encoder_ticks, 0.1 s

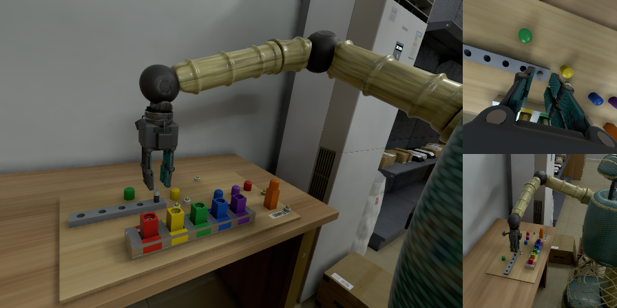R joints 110 5 69 93 -70 -71 -93, 677 208 92, 0 0 -100, -11 -99 0, 30. Torso joints 504. Camera 162 448 355, 69 -65 -30, -65 -75 13
3297,2110,2834,3102,1250,1235,984,30,504

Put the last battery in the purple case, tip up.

3296,2110,2833,3103,1246,1238,987,30,504
